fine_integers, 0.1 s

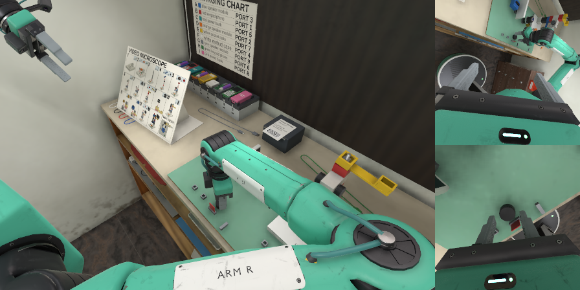R 477 -253 54, 0 0 -100, -75 -66 0, 47. L 405 146 406, 13 -64 -76, -17 -77 62, 110. Camera 132 -470 651, 62 40 -68, 52 -85 -3
47735,-25311,5424,-28615,12912,-7,4704,40494,14564,40614,24374,-1560,2360,11000

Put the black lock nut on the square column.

47741,-25351,5045,-28615,12907,-5,4704,40494,14528,40621,24372,-1557,2360,11000
